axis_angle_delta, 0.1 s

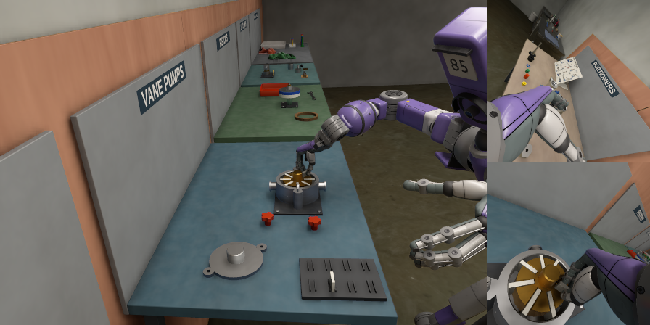R 527 -360 89, 3 -5 -100, 73 -68 5, 6, tips 15 36 125, 24 57 125, 6 56 126, -10 42 57. L 400 406 397, 95 -20 -22, -13 -95 29, 96, tips 15 12 123, 21 -106 124, 4 -106 125, -13 -107 122. Base. Camera 572 873 698, 13 -90 -42, -99 -12 -6

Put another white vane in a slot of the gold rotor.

right position: 0.0 0.1 0.7; rotation: 0.00 -0.09 1.00 0.5; gripper: 0.9; thumb: 0.0 -0.2 0.0; index: 0.0 0.2 0.1; middle: 0.0 0.1 0.0; ring: 0.0 0.0 0.0
base: 0.0 0.0 0.0
